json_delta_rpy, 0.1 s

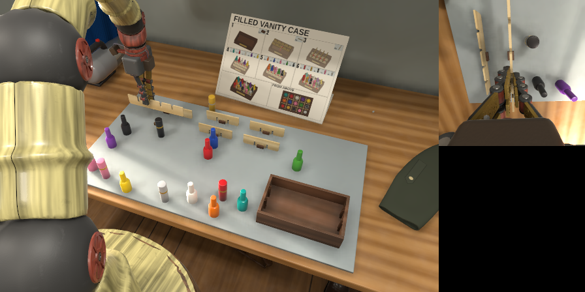R 664 382 119, 1 1 -100, -99 -11 -1, 3. Base. Camera -22 -247 820, 61 32 -72, 45 -89 -1

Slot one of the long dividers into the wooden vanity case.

{"arm": {"position": {"x": -5.4, "y": -21.2, "z": 7.4}, "grip": 0.00}}
